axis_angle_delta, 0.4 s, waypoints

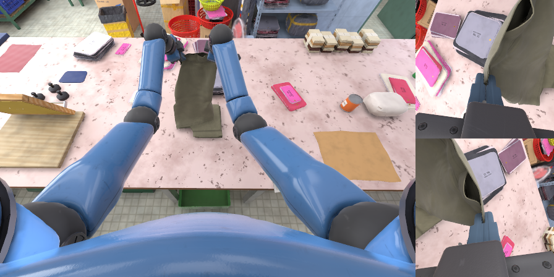R 814 -26 500, 66 8 -75, 74 -28 61, 3. L 834 122 481, 58 -27 -77, -81 -24 -53, 5. Base. Head 0 60. Camera 98 0 990, 50 0 -87, 0 -100 0

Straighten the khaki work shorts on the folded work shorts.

right position: 0.1 -0.2 0.1; rotation: 0.88 -0.14 -0.44 0.6; gripper: 0.0
left position: 0.2 -0.2 0.1; rotation: -0.10 -0.18 -0.98 0.7; gripper: 0.0
base: 0.0 0.0 0.0
head: -0.1 0.0
